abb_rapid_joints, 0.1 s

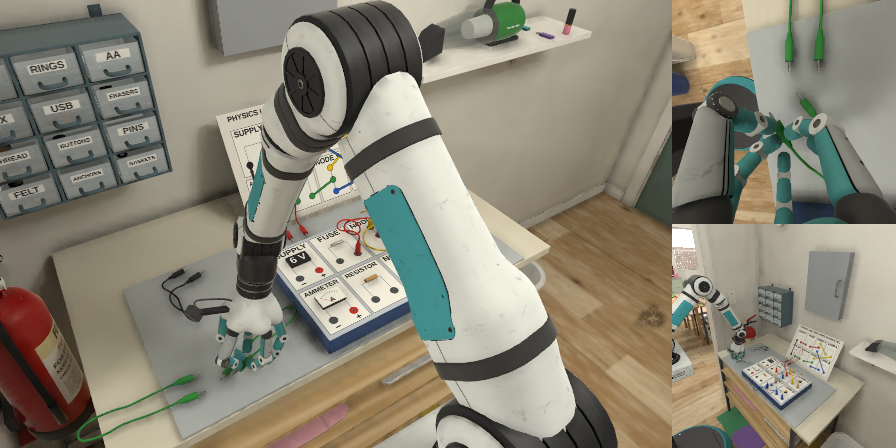R joints -5 39 114 27 37 44, 497 109 60, -14 26 -96, 46 -84 -29, 53, tips 0 -26 132, 11 -1 140, 23 31 147, -23 31 147, -11 -2 141. Torso joints 729. Base. Camera -35 255 811, 66 -41 -63, -52 -85 1
MoveAbsJ [-5.4,39.3,113.6,26.5,36.9,43.9], vmax, fine, tool0;
g_MoveTo 53.1;
Set_thumb [0.0,-26.4,132.3];
Set_index [10.9,-1.3,140.1];
Set_middle [22.6,31.1,146.6];
Set_ring [-22.8,31.4,147.0];
Set_little [-10.9,-1.8,140.6];
Set_torso [728.6];
Set_base [0.0,0.0,0.0];

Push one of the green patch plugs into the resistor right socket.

g_MoveTo 47.2;
Set_thumb [0.0,-26.0,132.7];
Set_index [0.7,0.0,133.7];
Set_middle [17.6,25.1,148.6];
Set_ring [-17.8,25.4,149.0];
Set_little [-1.1,-1.7,135.3];
Set_base [-0.1,0.0,0.0];
